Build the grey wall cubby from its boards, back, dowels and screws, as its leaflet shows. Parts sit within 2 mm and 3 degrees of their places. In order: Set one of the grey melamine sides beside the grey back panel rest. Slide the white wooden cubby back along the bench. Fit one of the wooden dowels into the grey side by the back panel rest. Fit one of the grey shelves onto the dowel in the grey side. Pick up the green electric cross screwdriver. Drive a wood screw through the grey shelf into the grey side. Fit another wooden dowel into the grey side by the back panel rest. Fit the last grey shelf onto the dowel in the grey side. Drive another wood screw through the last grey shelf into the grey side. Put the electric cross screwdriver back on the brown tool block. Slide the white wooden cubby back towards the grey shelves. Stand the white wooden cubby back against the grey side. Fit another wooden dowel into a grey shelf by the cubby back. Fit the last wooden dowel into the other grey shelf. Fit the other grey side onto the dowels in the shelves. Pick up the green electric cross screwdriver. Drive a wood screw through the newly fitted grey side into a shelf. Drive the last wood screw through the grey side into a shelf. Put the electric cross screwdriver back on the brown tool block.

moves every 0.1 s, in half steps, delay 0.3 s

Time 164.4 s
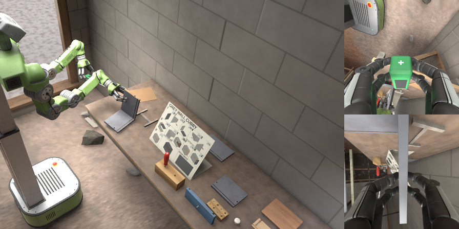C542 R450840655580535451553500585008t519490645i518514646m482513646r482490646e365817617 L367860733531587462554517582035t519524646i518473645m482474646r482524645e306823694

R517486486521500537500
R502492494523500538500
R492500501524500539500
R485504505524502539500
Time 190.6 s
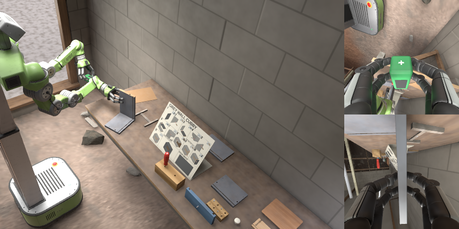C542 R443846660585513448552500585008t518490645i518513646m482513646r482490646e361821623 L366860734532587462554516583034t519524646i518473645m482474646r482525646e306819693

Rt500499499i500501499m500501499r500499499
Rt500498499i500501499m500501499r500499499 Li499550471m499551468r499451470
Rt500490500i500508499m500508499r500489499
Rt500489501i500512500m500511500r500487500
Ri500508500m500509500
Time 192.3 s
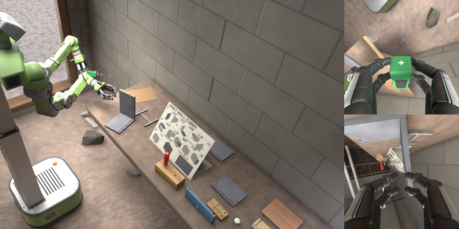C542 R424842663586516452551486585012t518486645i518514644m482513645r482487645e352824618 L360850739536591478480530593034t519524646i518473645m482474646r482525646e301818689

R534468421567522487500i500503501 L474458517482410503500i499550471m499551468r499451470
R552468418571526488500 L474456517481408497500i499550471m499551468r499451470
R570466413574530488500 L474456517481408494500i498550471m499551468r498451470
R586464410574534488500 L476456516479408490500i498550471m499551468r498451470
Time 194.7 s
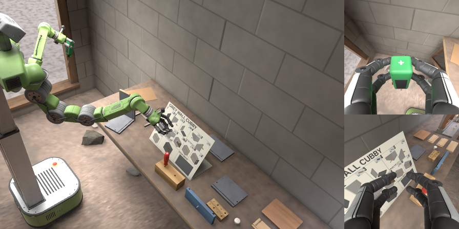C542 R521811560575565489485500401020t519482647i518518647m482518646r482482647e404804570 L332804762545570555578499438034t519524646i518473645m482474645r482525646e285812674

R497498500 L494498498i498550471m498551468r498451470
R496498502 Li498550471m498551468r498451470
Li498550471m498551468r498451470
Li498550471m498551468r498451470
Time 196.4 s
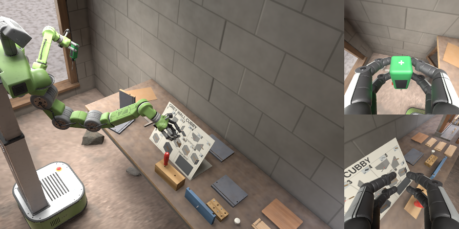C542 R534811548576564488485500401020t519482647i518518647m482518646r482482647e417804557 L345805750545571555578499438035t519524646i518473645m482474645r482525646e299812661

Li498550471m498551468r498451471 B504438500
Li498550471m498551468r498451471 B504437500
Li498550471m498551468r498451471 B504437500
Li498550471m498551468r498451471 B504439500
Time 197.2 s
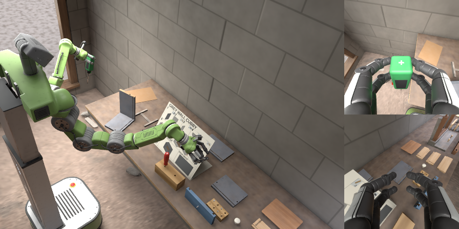C542 R571812511575565489485500401020t519482647i518518647m482518646r482482647e454804521 L382805712545570555578499438035t519524646i518473645m482474645r482525646e336812624

Li498550471m498551468r498451471 B503458500
Li498550471m498551468r498451471 B502464500
Li498550471m498551468r498451471 B502471500
Li498550471m498551468r498451471 B501479500
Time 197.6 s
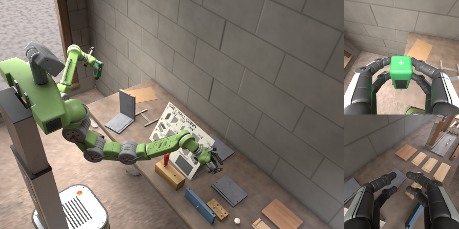C542 R588812495575565489485500401020t519482647i518518647m482518646r482482647e470804504 L398805696544571555578499438035t519524646i518473645m482474645r482525646e352812608

Li498550471m498551468r498451471 B501487500
Li498550471m498551468r498451471e507508514
Re503496500 Li498550471m498551468r498451471e508512512
Li498550471m498551468r498451471
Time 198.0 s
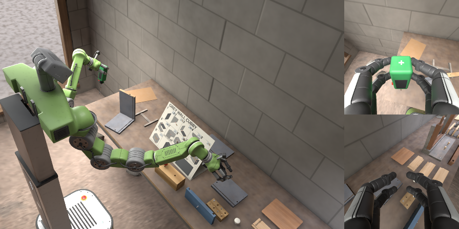C542 R597812485575565489485500401020t519482647i518518647m482518646r482482647e480804495 L408804687544570555578500438035t519524646i518473645m482474645r482525646e361812599

Li498550471m498551468r498451471
Lt501463480i498550471m498551468r498451471
Li498550471m498551468r498451471
Li498550471m498551468r498451471
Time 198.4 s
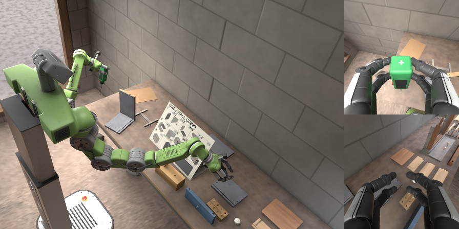C542 R597811485576565489485500401020t519482647i518518647m482518646r482482647e481804494 L408805687544571555578499438035t519524646i518473645m482474645r482525646e363814599

Li498550470m498551467r498451470
Lt499463480i498550470m498551467r498451470
Li498550470m498551467r498451470
R496502499 Li498550471m498551468r498451470
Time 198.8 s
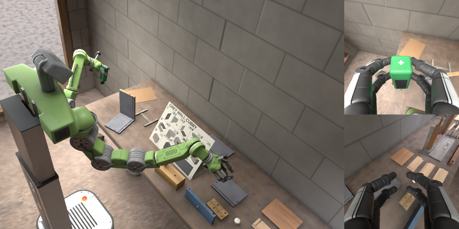C542 R598812485575565489485500401020t519482647i518518647m482518646r482482647e481804494 L408805686544570555578499438035t520524646i518473645m482474645r482525646e363814599

R497540495 Li498550471m498551468r498451471
R498584490 Li498550471m498551468r498451471
R498606487500502500500 Li498550471m498551467r498451470
R496610486 Li498550471m498551467r498451470
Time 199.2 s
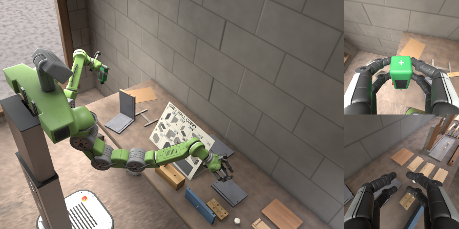C542 R598812485576565489485500401020t519482647i518518647m482518646r482482647e480804494 L408805687545571555578499438035t519524646i518473645m482474645r482525646e363814599

R498610487500502497500 Li498550471m498551468r498451471
R496608489 Li498550471m498551468r498451471
R495606488 Li498550471m498551467r498451470
R495602488500502500500 Li498550471m498551467r498451470
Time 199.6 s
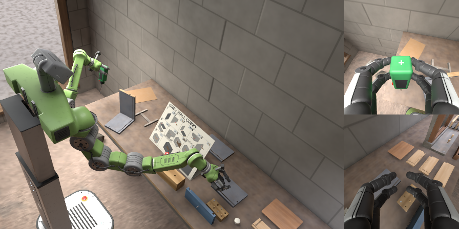C542 R598833483575565488485500401020t519482647i518518647m482518646r482482647e476813494 L408805686545571555578499438035t519524646i518473645m482474645r482525646e363814599

R495568493 Li498550471m498551467r498451470
Li498550471m498551468r498451471
Li498550471m498551468r498451471
R497496500 Li498550471m498551467r498451470
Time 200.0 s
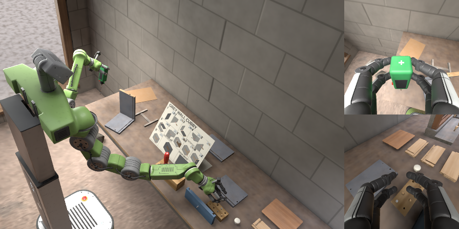C542 R597857480575565487483500401020t519482647i518518647m482518646r482482647e473821493 L408805686545571555578499438035t519524646i518473645m482474645r482525646e363814599

Li498550471m498551467r498451470
Li498550471m498551467r498451470
Li498550471m498551467r498451470
Li498550471m498551467r498451470
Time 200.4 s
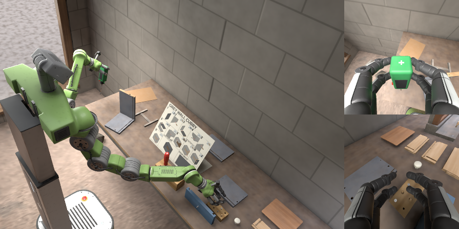C542 R597860480575564487483500401020t519482647i518518647m482518646r482482647e473822493 L408805686545571555578499438035t519524646i518473645m482474645r482525646e363814599

Li498550471m498551467r498451470
Li498550470m498551467r498451470
Li498550470m498551467r498451470
R498506499 Li498550471m498551467r498451470
R498526496 Li498550471m498551467r498451470
R500540494 Li498550471m498551467r498451470
R500538497501500498500 Li498550470m498551467r498451470
R498528499 Li498550470m498551467r498451470
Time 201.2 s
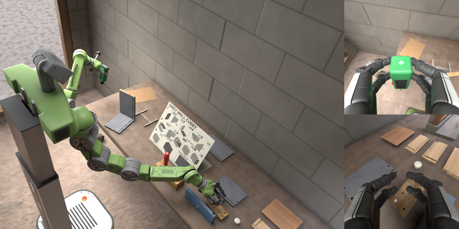C542 R597860480575564487483500401020t519482647i518518647m482518646r482482647e473822493 L408805686545571555578499438035t519524646i518473645m482474645r482525646e363814599

Li498550470m498551467r498451470
Li498550471m498551467r498451470
Li498550471m498551467r498451470
Li498550470m498551467r498451470
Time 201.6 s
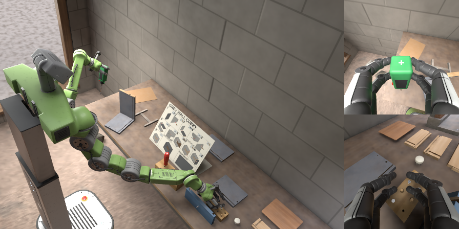C542 R598869479575564487483500401020t519482647i518518647m482518646r482482647e473823493 L408805686545571555578499438035t519524646i518473645m482474645r482525646e363814599

R498498499 Li498550470m498551467r498451470
Rt500502500i500498500m500499500r500502500 Li498550470m498551467r498451470
Rt500506500i500495500m500495500r500505500 Li498550471m498551467r498451471
Li498550471m498551467r497451471
Rt500506500i500495500m500495500r500505500 Li498550470m498551467r497451470
Rt500506500i500495500m500495500r500505500 Li498550470m498551467r497451470
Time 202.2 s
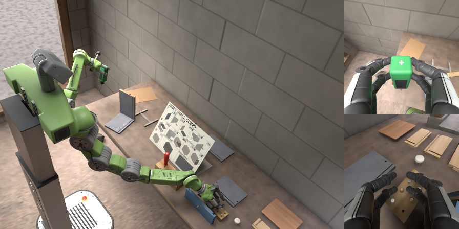C542 R598869479576564487483500401019t519483647i518517647m482518646r482482647e473824493 L408805686545571555578499438035t519524646i518473645m482474645r482525646e363814599

Rt500506500i500495500m500495500r500505500 Li497550470m498551467r497451470
Rt500506500i500495500m500495500r500505500 Li497550471m498551467r497451471
Ri500495500m500499500r500501500 Li497550471m498551467r497451471
Ri500495500 Li497550470m498551467r497451470
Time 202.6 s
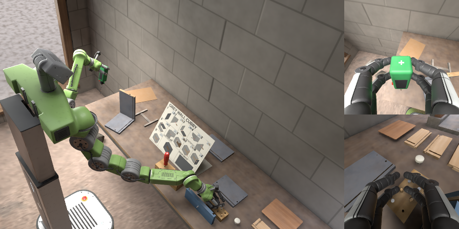C542 R598869479576564487483500401005t519491647i518511647m482512647r482488647e473824493 L408805686545571555578499438035t519524646i518473645m482474645r482525646e363814599

Rt500503498i500495497m500494497r500507497 Li497550470m498551467r497451470
Rt500505497i500494496m500492496r500509496 Li497550471m498551467r497451471
Rt500504498i500496498m500494498r500507498 Li497550471m498551467r497451471
Ri500496498m500494498r500506498 Li497550471m498551467r497451471
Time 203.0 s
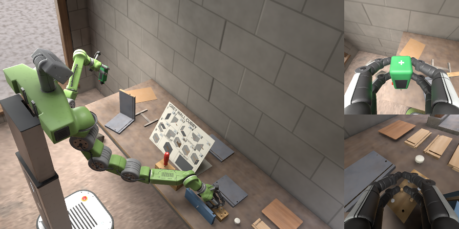C542 R598869479576564487483500401000t519494647i518508647m482511647r482489647e473824493 L408805686545571555578499438035t519524646i518473645m482474645r482525646e363814599

Li497550470m498551467r497451470
R497482500 Li497550470m498551467r497451470
R497462500 Li497550471m498551467r497451471
R495448503 Li497550471m498551467r497451471
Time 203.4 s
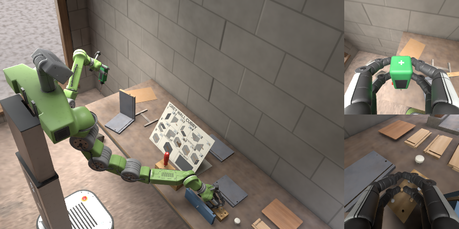C542 R598869479576564487483500401000t519495647i518508646m482510647r482490647e473824493 L408805686545571555578499438035t519524646i518473645m482474645r482525646e363814599

R489442506500498500500 Li497550471m498551467r497451471
R471434530499490502500t500502499i500496499 Li497550471m498551467r497451471
R447430558498484506500 Li497550471m498551467r497451471
R428424580495478509500i500496498 Li497550471m498551467r497451471
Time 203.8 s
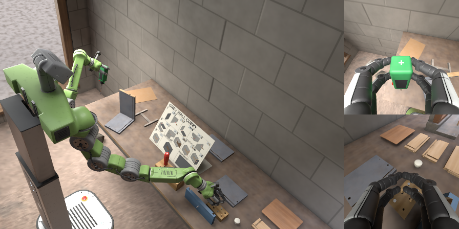C542 R597861480576564487483500401000t519495647i518508646m482510647r482490647e473823493 L408805686545571555578499438035t519524646i518473645m482474645r482525646e363814599

R417422592495476509500 Li497550471m498551467r497451471
R412426601496474510500t500502498 Li497550471m497551467r497451471
R409434604496472510500e461498524 Li497550471m497551467r497451471
R408442606496472510500e464500527 Li497550471m497551467r497451471
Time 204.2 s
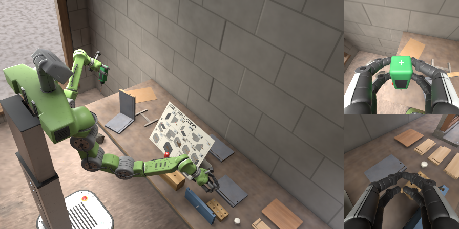C542 R585845494574567495496497400000t519495647i518508646m482510647r482490647e465823496 L408805686544571555578499438035t519524646i518473645m482474645r482525646e363814599

R408450608496472510500i500497499 Li497550471m497551467r497451471
R407458610498472509500 Li497550471m497551467r497451471
R406466609498472509500 Li497550471m497551467r497451471
R406474609498472509500 Li497550471m497551467r497451471
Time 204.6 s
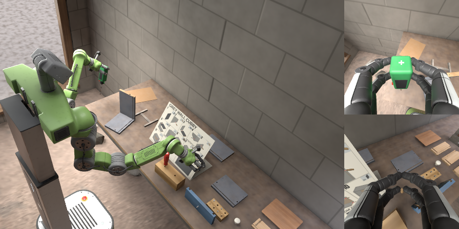C542 R565831517570571507516494402000t519494646i518507646m482510647r482490647e455823501 L408805687545571555578499438035t519524646i518473645m482474645r482525646e363814599

R406482609498472509500 Li497550471m497551467r497451471
R404490607499472507500 Li497550471m497551467r497451471
R404498605500472506500 Li497550471m497551467r497451471
R404506602500470506500e468504512 Li497550471m497551467r497451471
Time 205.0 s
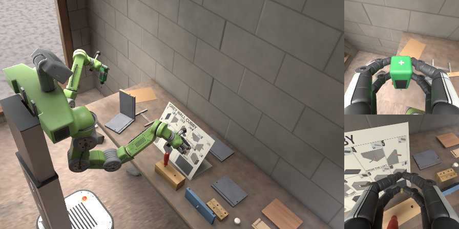C542 R545825541564574519536493407000t519494646i518507646m482510647r482490647e446822506 L408805687545571555578499438035t519524646i518473645m482474645r482525646e363814599

R405512600500470506500e471508512 Li497550471m497551467r497451471
R405518597502470504500e471510509 Li497550471m497551467r497451471
R403522593502468504500e473512506 Li497550471m497551467r497451471e500498503
R405528587502468504500 Li497550471m497551467r497451471
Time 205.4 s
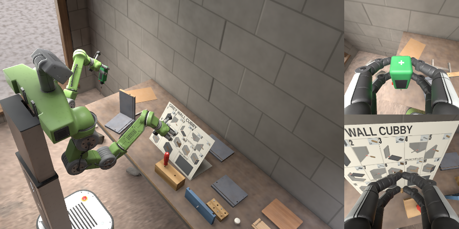C542 R524825564556577531555493417000t519494646i518507646m482510647r482490647e438822509 L408805687545571555578499438035t519524646i518473645m482474645r482525646e363814599

R407534583503468503500 Li497550471m497551467r497451471
R406538577504468501500t500503499 Li497550471m497551467r497451471
R407540573506468502500 Li497550471m497551467r497451471
R408542569506466502500 Li497550471m497551467r497451471
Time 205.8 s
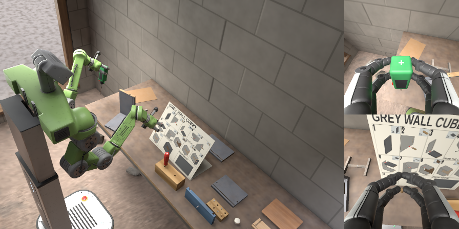C542 R503830585547577543572495431000t519494646i518507646m482510647r482490647e432824510 L408805687545571555578499438035t519524646i518473645m482474645r482525646e363814599

R409542562507466501500 Li497550471m497551467r497451471
R410544554507466501500 Li497550471m497551467r497451471
R411546550507464501500 Li497550471m497551467r497451471
R415546546507464501500 Li497550471m497551467r497451471
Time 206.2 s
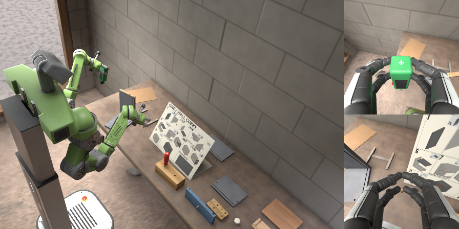C542 R483838601535576555587497450000t519495646i518508646m482510647r482490647e426828509 L408805687545571555578499438035t519524646i518473645m482474645r482525646e363814599

R418544540510464501500 Li497550471m497551467r497451471
R419542533510464501500 Li497550471m497551467r497451471
R420540528510464501500 Li497550471m497551467r497451471
R422538522510466501500 Li497550471m497551467r497451471
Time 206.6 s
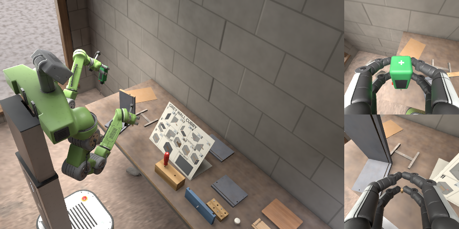C542 R463848612519573565596498473000t519495646i518508646m482510647r482490647e423832506 L408805687545571555578499438035t519524646i518473645m482474645r482525646e363814599

R427536516511466502500 Li497550471m497551467r497451471
R430534513510466504500 Li497550471m497551467r497451471
R434532509510468504500 Li497550471m497551467r497451471
R456520504509478502500 Li497550471m497551467r497451471
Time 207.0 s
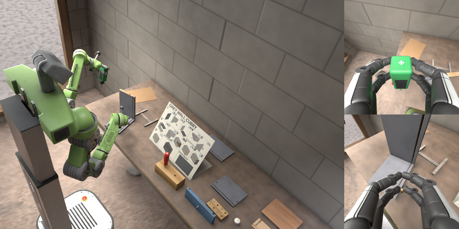C542 R446856618501569573600499499000t519495646i518508646m482510647r482490647e421835503 L408805687545571555578499438035t519524646i518473645m482474645r482525646e363814599

R482508500 Li497550471m497551467r497451471
Li497550471m497551467r497451471
R500500497 Li497550471m497551467r497451471
Li497550471m497551467r497451471
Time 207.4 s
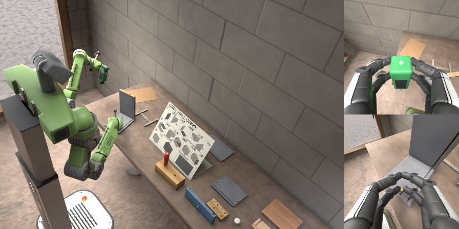C542 R434862620487564576598500517000t519495646i518508646m482510647r482490647e420838501 L408805687545571555578499438035t519524646i518473645m482474645r482525646e363814599

Li497550471m497551467r497451471
Li497550471m497551467r497451471
Li497550471m497551467r497451471
R501498496 Li497550471m497551467r497451471
Rt500502499 Li497550471m497551467r497451471
Lt501463481i497550471m497551467r497451471
Li497550471m497551467r497451471
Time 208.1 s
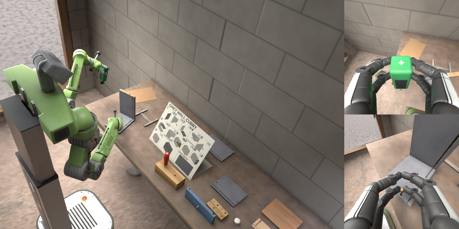C542 R434862620486564576598500518000t519495646i518508646m482510647r482490647e420838501 L408805687545571555578499438035t519524646i518473645m482474645r482525646e363814599

Li497550471m497551467r497451471
Li497550471m497551467r497451471
Li497550471m497551467r497451471
Li497550471m497551467r497451471
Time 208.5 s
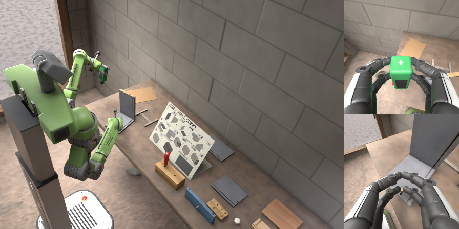C542 R434862620486564576598500518000t519494646i518508646m482510647r482490647e420838501 L408805687545571555578499438035t520524646i518473645m482474645r482525646e363814599

Lt499463481i497550471m497551467r497451471
Li497550471m497551467r497451471
Li497550471m497551467r497451471
R498504496e500488497 Li497550471m497551467r497451471
R495520493e498490493 Li497550471m497551467r497451471
R494532492e497500492 Li497550471m497551467r497451471
R495532493e498508493 Li497550471m497551467r497451471
R498522496e500508497 Li497550471m497551467r497451471e500498503
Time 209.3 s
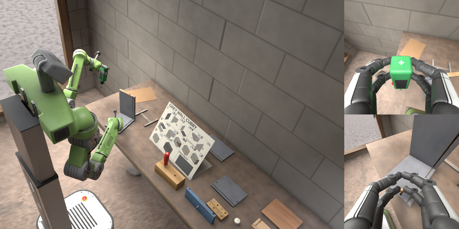C542 R434862620486564576598501518000t519494646i518508646m482510647r482490647e420837500 L408805687545571555578499438035t519524646i518473645m482474645r482525646e363814599

R498518496498498499500 Li497550471m497551467r497451471
R500512497t500503499 Li497550471m497551467r497451471
R500506497 Li497550471m497551467r497451471
Li497550471m497551467r497451471
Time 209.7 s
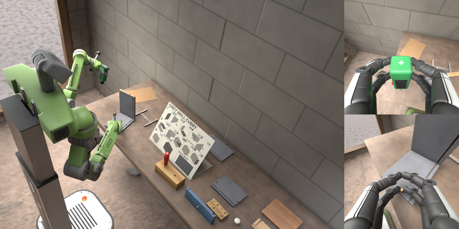C542 R433869619486564576598501518000t519494646i518508646m482510647r482490647e419838499 L408805687545570555578499438035t519524646i518473645m482474645r482525646e363814599

Li497550471m497551467r497451471
Li497550471m497551467r497451471
Li497550471m497551467r497451471
Li497550471m497551467r497451471
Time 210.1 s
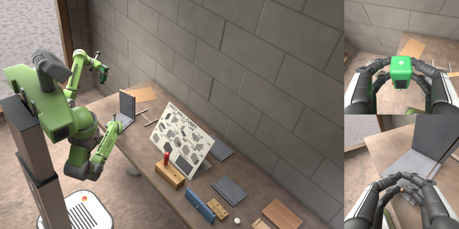C542 R433870619486564575598500519000t519495646i518508646m482510647r482490647e419838499 L408805687545571555578499438035t519524646i518473645m482474645r482525646e363813599

Li497550471m497551467r497451471
Li497550471m497551467r497451471
Li497550471m497551467r497451471
Rt500502499 Li497550471m497551467r497451471
Rt500498500i500500499m500498499r500502499 Li497550471m497551467r497451471
Rt500492500i500506500m500503499r500497499 Li497550471m497551467r497451471
Rt500489501i500509501m500506500r500494500 Li497550471m497551467r497451471
Rm500506500r500494500 Li497550471m497551467r497451471
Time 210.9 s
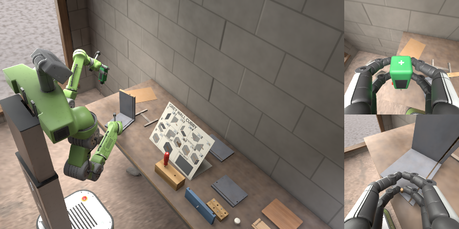C542 R433870620486564575598500519000t519495646i518508646m482510647r482490647e419838499 L408805687545571555578499438035t519524646i518473645m482474645r482525646e363813599

Rt500496500 Li497550471m497551467r497451471
Rm500502500 Li497550471m497551467r497451471
Li497550471m497551467r497451471
Li497550471m497551467r497451471
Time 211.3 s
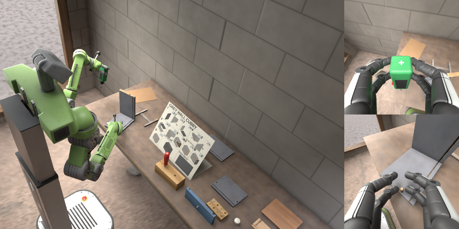C542 R433871619486565575598500519015t519484647i518515647m482515646r482485647e419838499 L408805687545571555578499438035t519524646i518473645m482474645r482525646e363813599

Li497550471m497551467r497451471
Li497550471m497551467r497451471
Li497550471m497551467r497451471
Li497550471m497551467r497451471
R500496497 Li497550471m497551467r497451471
R500482497 Li497550471m497551467r497451471
R497470497 Li497550471m497551467r497451471
R485474495 Li497550471m497551467r497451471
R478488492 Li497550471m497551467r497451471
R481502494 Li497550471m497551467r497451471
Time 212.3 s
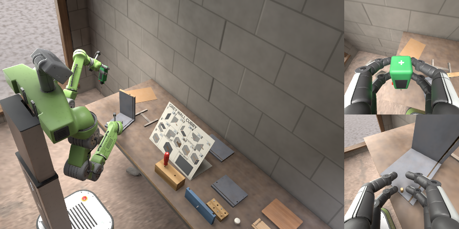C542 R433869619486565575598500519016t519484646i518516647m482517646r482484647e419838499 L408805687545571555578499438035t519524646i518473645m482474645r482525646e363813599

R490512496 Li497550471m497551467r497451471
R495518496 Li497550471m497551467r497451471
R498520496 Li497550471m497551467r497451471
R498524496m500500501 Li497550471m497551467r497451471
